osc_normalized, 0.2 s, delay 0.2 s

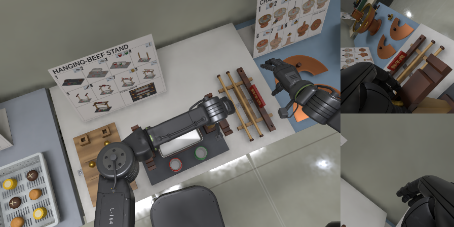R 521 -342 372, 34 3 -94, 94 8 34, 81, tips 9 -12 102, 18 86 105, 3 84 105, -10 84 102, -23 83 89. L 479 -189 238, 15 15 -98, -17 98 13, 22, tips 13 -23 107, 19 -58 105, 2 -57 104, -10 -67 102, -23 -69 92. Base. Camera 295 45 1047, 27 -7 -96, -25 -97 0

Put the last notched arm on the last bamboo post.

[0.000, 0.000, 0.000, 0.000, 0.000, 0.000, -0.99, 0.000, 0.000, 0.000, 0.000, 0.000, 0.000, 0.000, 0.000, 0.000, 0.000, 0.000, 0.000, 0.000, 0.000, 0.000, -0.002, -0.003, -0.011, 0.000, 0.000, 0.000, 0.81, 0.000, 0.000, 0.000, 0.000, 0.000, 0.000, 0.000, 0.000, 0.000, 0.000, 0.000, 0.000, 0.000, 0.000, 0.000, 0.000, 0.000, 0.000]
